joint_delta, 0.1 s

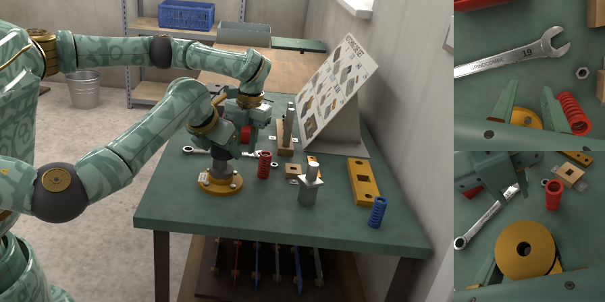R joints 91 -7 -64 68 -143 82 -18, 616 187 93, 30 57 -77, 89 -46 0, 58. L joints 105 38 -83 70 125 -117 -37, 648 290 53, 0 1 -100, 95 -30 -1, 33. Torso joints 171. Base. Camera 742 -623 535, -13 87 -48, 98 19 7

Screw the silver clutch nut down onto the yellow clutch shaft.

R485504494506495488504490 L510460487415493514581500 B500500500
